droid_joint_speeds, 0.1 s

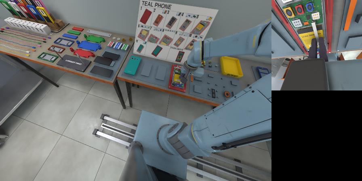R joints 32 9 41 129 -22 50 2, 403 37 853, 2 1 -100, 1 -100 -1, 6. Torso joints 342. Base. Camera 1 204 1309, 44 14 -89, 31 -95 0

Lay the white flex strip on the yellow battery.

[-0.02, 0.03, -0.01, 0.02, -0.02, -0.04, 0.05, 0.95, 0.000, 0.000, 0.000, 0.00]
